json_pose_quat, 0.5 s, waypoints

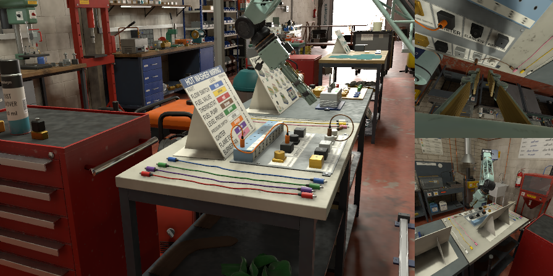R 507 -516 1028, -62 -14 -78, 21 -98 0, 26. Base. Camera 231 980 1315, 40 -87 -28, -91 -41 -3
{"arm": {"position": [0.507, -0.516, 1.028], "rotation": [0.037, 0.937, 0.099, -0.333], "gripper": 0.026}, "base": [0.000, 0.000, 0.000]}

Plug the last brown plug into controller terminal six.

{"arm": {"position": [0.483, -0.572, 1.048], "rotation": [0.124, 0.885, 0.270, -0.358]}}
